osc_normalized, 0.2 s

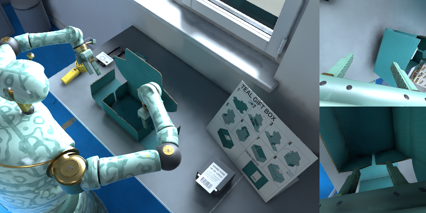R 536 -164 104, 0 0 -100, 100 2 0, 62. L 537 255 95, -1 -60 -80, 1 -80 60, 90. Base. Camera 58 -707 1261, 40 41 -82, 71 -70 0

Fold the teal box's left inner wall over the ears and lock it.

[0.000, 0.000, 0.000, 0.000, 0.000, 0.000, -0.13, -0.004, -0.261, -0.044, -0.177, -0.002, 0.001, -0.63, 0.000, 0.000, 0.000]
